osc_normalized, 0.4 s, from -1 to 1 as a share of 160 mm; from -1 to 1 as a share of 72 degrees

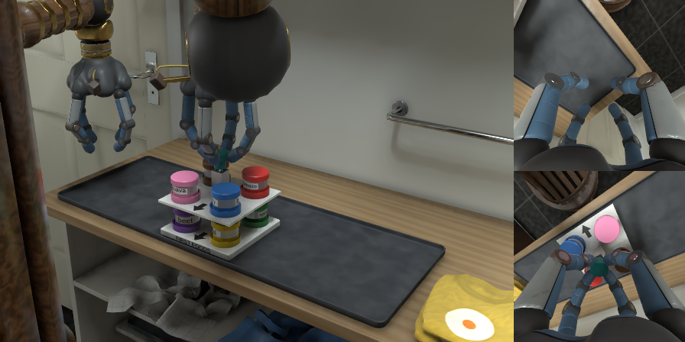R 511 34 168, 0 0 -100, 98 18 0, 28, tips 0 -24 178, 24 0 177, 0 24 178, -24 0 177. L 539 347 123, 0 0 -100, -100 9 0, 62, tips 0 41 179, 41 0 178, 0 -40 179, -40 0 178. Base. Camera -342 -539 571, 80 46 -39, 50 -86 1

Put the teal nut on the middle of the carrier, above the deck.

[0.000, 0.000, 0.000, 0.001, -0.002, -0.576, 0.86, 0.000, 0.000, 0.000, 0.000, 0.000, 0.000, 0.000, 0.000, 0.000, 0.000, 0.000, 0.000, 0.000, 0.000, 0.000, 0.000, 0.000, 0.000, 0.37, 0.000, 0.000, 0.000, 0.000, 0.000, 0.000, 0.000, 0.000, 0.000, 0.000, 0.000, 0.000, 0.000, 0.000, 0.000]
